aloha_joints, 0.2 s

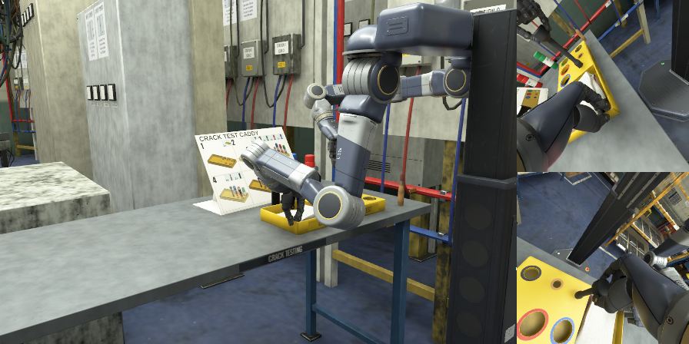R joints 7 85 -92 74 121 -98 -107, 363 12 187, 0 1 -100, -100 8 0, 18, tips 15 22 124, 15 67 125, 6 43 70, -10 40 62, -21 40 56. L joints 86 22 -75 99 60 -105 -86, 341 227 38, -1 0 -100, 0 100 0, 0, tips 15 -40 123, 24 -53 126, 7 -53 125, -10 -43 56, -22 -42 51. Torso joints 635. Base. Camera -556 981 420, 80 -57 -20, -58 -81 -2
[1.495, 0.381, -1.313, 1.733, 1.047, -1.832, -1.500, 0.00, 0.015, -0.040, 0.123, 0.024, -0.053, 0.126, 0.007, -0.053, 0.125, -0.010, -0.043, 0.056, -0.022, -0.042, 0.051, 0.125, 1.487, -1.606, 1.289, 2.112, -1.707, -1.867, 0.19, 0.015, 0.022, 0.124, 0.015, 0.067, 0.125, 0.006, 0.043, 0.070, -0.010, 0.040, 0.062, -0.021, 0.040, 0.056, 0.635, 0.000, 0.000, 0.000]

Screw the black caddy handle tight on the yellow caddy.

[1.495, 0.383, -1.312, 1.733, 1.044, -1.832, -1.502, 0.00, 0.020, -0.077, 0.102, 0.018, -0.030, 0.114, 0.004, -0.032, 0.112, -0.011, -0.043, 0.056, -0.022, -0.042, 0.051, 0.124, 1.487, -1.606, 1.289, 2.112, -1.707, -1.865, 0.03, 0.020, 0.065, 0.106, 0.023, 0.026, 0.103, 0.006, 0.043, 0.067, -0.010, 0.040, 0.060, -0.021, 0.040, 0.054, 0.635, 0.000, 0.000, 0.000]
